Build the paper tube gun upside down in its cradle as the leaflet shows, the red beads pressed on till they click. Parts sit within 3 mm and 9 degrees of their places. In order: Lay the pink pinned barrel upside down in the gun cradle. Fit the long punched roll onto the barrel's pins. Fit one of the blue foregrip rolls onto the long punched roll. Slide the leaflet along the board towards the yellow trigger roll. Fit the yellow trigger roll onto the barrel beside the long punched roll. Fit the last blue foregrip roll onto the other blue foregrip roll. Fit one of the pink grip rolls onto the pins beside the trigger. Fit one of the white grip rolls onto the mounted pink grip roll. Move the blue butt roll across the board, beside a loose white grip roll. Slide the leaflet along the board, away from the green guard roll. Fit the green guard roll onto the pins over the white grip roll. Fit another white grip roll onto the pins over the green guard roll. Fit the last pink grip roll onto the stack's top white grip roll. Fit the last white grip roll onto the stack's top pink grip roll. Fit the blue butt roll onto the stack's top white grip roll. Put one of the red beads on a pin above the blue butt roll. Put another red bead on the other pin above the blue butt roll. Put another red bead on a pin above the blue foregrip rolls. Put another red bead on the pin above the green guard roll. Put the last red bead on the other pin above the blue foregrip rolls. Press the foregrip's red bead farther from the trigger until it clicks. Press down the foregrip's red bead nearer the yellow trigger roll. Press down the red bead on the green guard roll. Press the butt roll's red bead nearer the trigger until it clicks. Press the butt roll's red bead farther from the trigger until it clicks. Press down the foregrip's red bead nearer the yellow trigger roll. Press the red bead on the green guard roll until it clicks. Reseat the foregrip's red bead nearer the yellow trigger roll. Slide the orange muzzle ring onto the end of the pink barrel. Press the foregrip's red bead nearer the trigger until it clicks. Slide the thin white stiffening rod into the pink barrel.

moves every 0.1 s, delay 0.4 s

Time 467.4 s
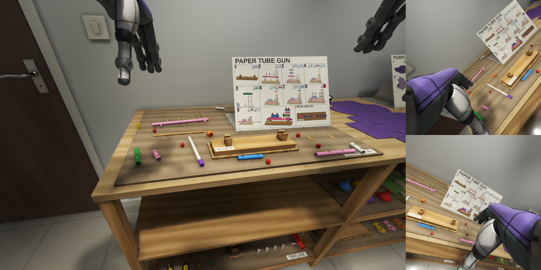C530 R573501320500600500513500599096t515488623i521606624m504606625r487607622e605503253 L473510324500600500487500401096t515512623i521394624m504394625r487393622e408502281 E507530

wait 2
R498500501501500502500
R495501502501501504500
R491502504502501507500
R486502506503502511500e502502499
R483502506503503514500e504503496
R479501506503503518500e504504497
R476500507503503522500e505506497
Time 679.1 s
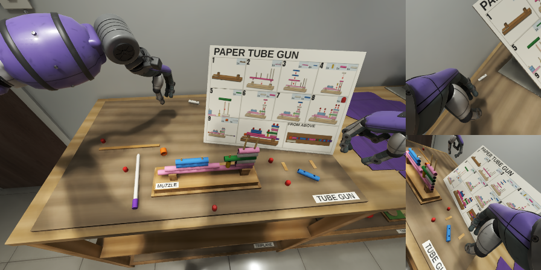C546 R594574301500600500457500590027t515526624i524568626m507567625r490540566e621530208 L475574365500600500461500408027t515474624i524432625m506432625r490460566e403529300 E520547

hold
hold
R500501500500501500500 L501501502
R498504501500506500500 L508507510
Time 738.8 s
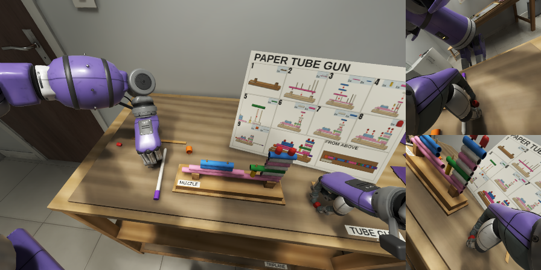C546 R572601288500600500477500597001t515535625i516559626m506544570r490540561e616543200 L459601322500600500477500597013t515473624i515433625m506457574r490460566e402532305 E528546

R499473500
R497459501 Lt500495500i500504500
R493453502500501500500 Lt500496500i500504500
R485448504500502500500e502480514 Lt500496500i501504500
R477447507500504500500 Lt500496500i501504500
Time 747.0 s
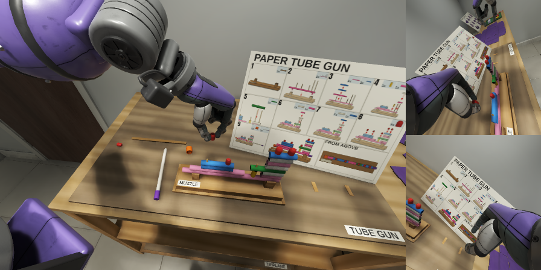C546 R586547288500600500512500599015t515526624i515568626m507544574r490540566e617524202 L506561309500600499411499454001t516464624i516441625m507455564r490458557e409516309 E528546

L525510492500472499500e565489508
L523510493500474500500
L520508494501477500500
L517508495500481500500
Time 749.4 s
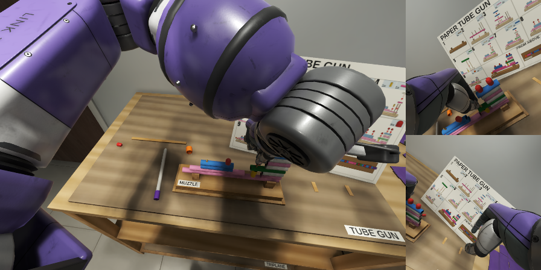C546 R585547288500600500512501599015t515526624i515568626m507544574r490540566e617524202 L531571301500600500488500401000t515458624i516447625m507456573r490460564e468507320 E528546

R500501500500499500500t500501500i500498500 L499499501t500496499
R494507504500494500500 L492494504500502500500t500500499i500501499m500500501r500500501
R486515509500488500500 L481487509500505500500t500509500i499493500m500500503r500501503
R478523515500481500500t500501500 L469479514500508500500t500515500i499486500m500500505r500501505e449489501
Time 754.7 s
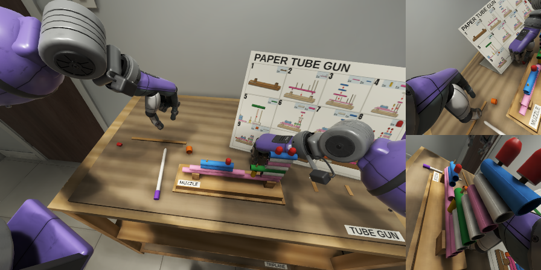C546 R542601317494600506425491566001t515533625i516555626m507544574r490540565e604553238 L476565326500600500440500420016t515474624i515431626m507456574r490460566e389527289 E528546

Rm500500497r500500497
hold
Rm500500497r500501498
hold
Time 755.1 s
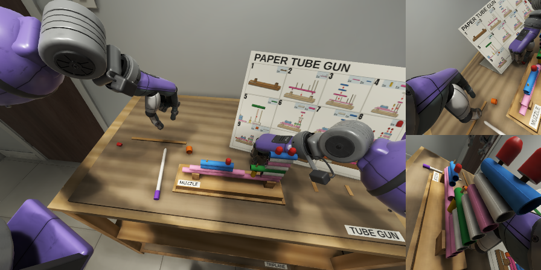C546 R542601317494600507425491566000t515534624i516555625m507544570r490540561e604553238 L476565326500600500440500420016t515474624i515431626m507456574r490460566e389527289 E528546

Rm500500497r500501499 Lt500504501i499494501
Lt500515503i499482502
Lt500528501i500471499
Lt500531498i500471496
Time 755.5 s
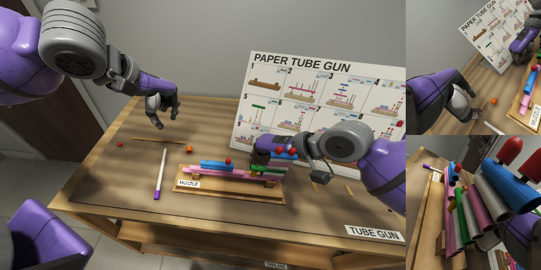C546 R541601317494600507425491566000t515534624i516555625m507544566r490541558e604553238 L476565326500600500440500420016t515474624i515431626m507456574r490460566e389527289 E528546

Lt501522496i501482496
Lt500511497
hold
hold
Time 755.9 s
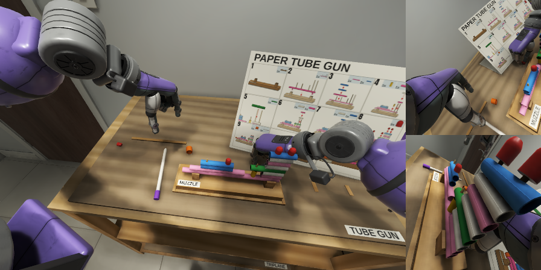C546 R541601317494600507425491566001t515534624i516555625m507544564r490542558e604553238 L476565326500600500440500420050t515496627i515407627m507456574r490460566e389527289 E528546

hold
R503503500499496500500 L496502498500507499500t500490502i500512502
R505503500499492500500 L491504495499514498500t500484501i499517499
R506503500500489500500 L485505493498519498500t500485498i499516495
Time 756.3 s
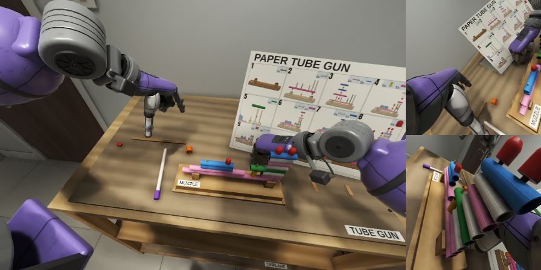C546 R541601317494600507425491566000t515534624i516555625m507544564r490542558e604553238 L476565326500600500440500420072t515512623i515394624m507456574r490460566e389527289 E528546

R507503499500489500500 L483506491498523498500t500489493i500512487
R508503499500489500500 L482507490497526498500t500490487i501511485
R508503499499489500500t502507498r499501500 L481508490497528498500t501490485i502510489e492511480
R508503500499489500500e497498505 L480508490497529498500t502489489i502510495e495510486
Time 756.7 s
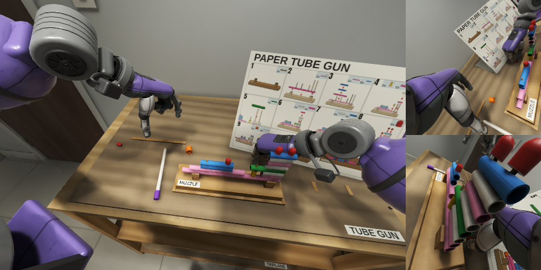C546 R543601318493600506421491561000t515534624i516555625m507544564r490542558e604553238 L474566324501600499431500428052t515499624i515410624m507456574r490460566e386529286 E528546

R509503500500489500500 L480508490497530498500t501488494i501507499e497508491
R509503500500489499500 L480508490497530499500t501490498i501505500
R509503499499489500500 L481509491496529500500t500498500i500504501
R510503499499490500500 L481509493496529501500t500501500i500503500
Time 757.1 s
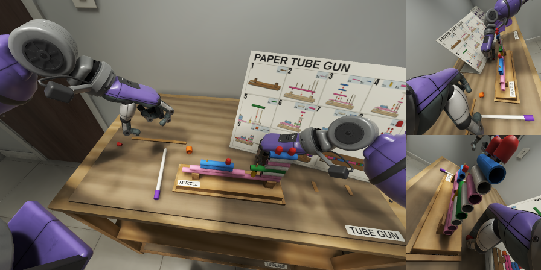C546 R546601317492600505413491548000t516534624i516556625m507544564r490542558e603553239 L466569320503600494409500458030t516485609i516425608m507456574r490460566e381533276 E528546

R511503499500489500500 L481509495496529501500t500501500i500502500
R511503498500489500500 L482510497497529501500t500497500
R512503498500489500500 L483511500497529501500t500499500i500501500
R513503497500489500500 L483511503497530502500t500498499i500503499m500500499r500500499
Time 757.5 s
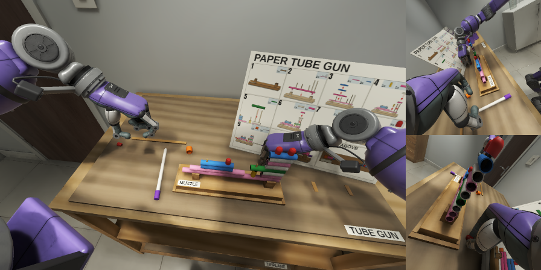C546 R549601317492600503407491535000t516534624i516556625m507544564r489542558e602553241 L458572316501599488400501498017t517476606i517432608m507456574r490460566e381535274 E528546

R515503497500489499500 L483511506497529502500t500499500i500499500m499500500r500500501
R516503497499489500500 L483513509497529503500t500498500i500501500r500501500
R515503496499489500500 L484514511497529503500i500499500m500500501r500500501
R513503495500489500500 L485514515497529503500
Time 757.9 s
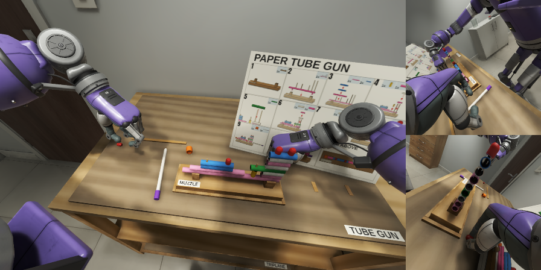C546 R554601317491600503403491521000t516534624i516556625m507544564r489542558e601553243 L451576315495599485408501538015t517475606i517434608m507456574r490460566e383533279 E528546

R513503494500489499500 L485514518498529503500i500499500
R512503493500489500500e498499503 L485515520499529504500e523492527
R510503492499490500500e499496503 L486515520499529504500
R508503491500489500500 L485515521499529504500
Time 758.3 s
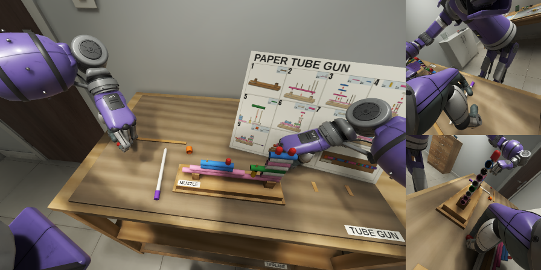C546 R560601315491600501401491506000t516535624i516556625m507544564r489542558e599553245 L443581318485598485431501572013t517473606i517434607m506457574r490460566e389529289 E528546

R507503491500489500500 L485516520499529504500
R505503490500489500500 L486515519500528504500
R504503489499489500500 L487513518501526503500
R504503489499489500500 L488511516501522503500
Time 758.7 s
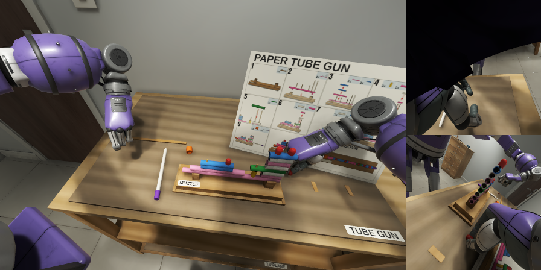C546 R564602312491600500401491492000t516534624i516556625m507544564r489542558e599552246 L437587326475596490465501594013t517473606i517433607m506456574r490460567e398527300 E528546

R503503489499489500500 L490510513501519503500
R503503489500489500500 L492508510501516502500
R502503489500489500500 L494506508501512501500
R502503490500489500500 L497503505500506501500
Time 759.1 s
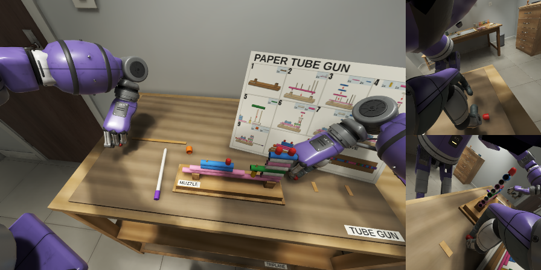C546 R566602308491600498403491477000t516534624i516556625m507544564r489542558e599551246 L430593334469595501503500600013t517473606i517433607m506456574r490460567e405527307 E528546

R502503490499489500500
R501503490499489500500
R500503490500489500500
R500503490500489500500
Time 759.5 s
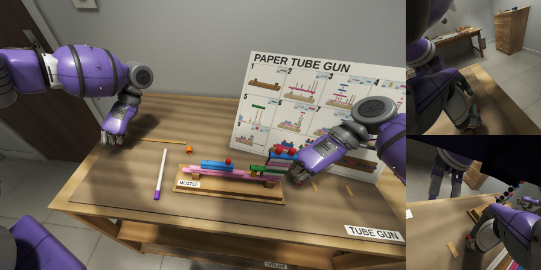C546 R567602304492600497408492463001t516534624i516556625m507544564r489542558e599551246 L427596339468594508523500597013t517473606i517433607m506456574r490460567e407527309 E528546

R500503490499490500500
R500503491499490500500
R500503492500491500500
R500503495500494500500
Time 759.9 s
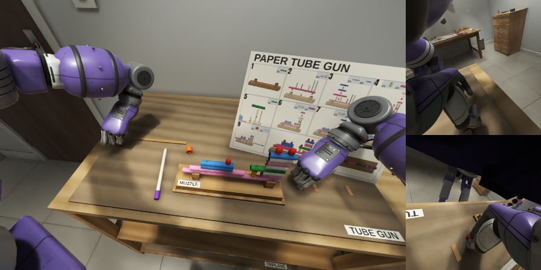C546 R568602300493600496414492449001t516534624i516556625m507544564r489542558e599551247 L427596339467594508523500597013t517473606i517433607m506456574r490460567e407528309 E528546

Re501497501
Le500497500
hold
hold
